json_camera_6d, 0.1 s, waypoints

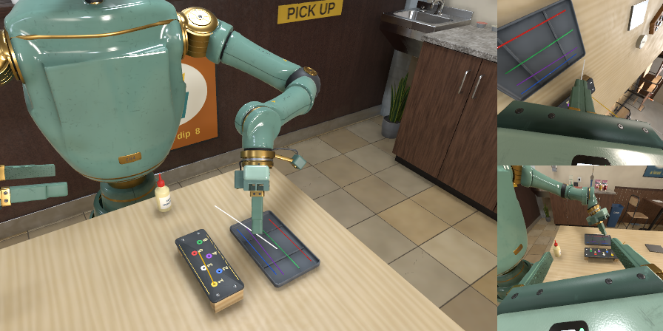R -321 22 600, 81 -7 58, 58 23 -79, 110. L 17 123 726, -1 100 -6, -7 -6 -100, 0. Camera 607, 1 -82 -57
{"right": {"position": [-0.321, 0.022, 0.600], "rotation": [0.073, -0.971, -0.226, 0.575, 0.226, -0.786], "gripper": 0.110}, "left": {"position": [0.017, 0.123, 0.726], "rotation": [0.997, 0.004, -0.075, -0.075, -0.062, -0.995], "gripper": 0.000}}

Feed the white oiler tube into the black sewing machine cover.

{"right": {"position": [-0.321, 0.022, 0.600], "rotation": [0.075, -0.972, -0.224, 0.574, 0.225, -0.787], "gripper": 0.110}, "left": {"position": [-0.010, 0.124, 0.710], "rotation": [0.958, 0.138, 0.253, 0.262, -0.055, -0.963], "gripper": 0.000}}
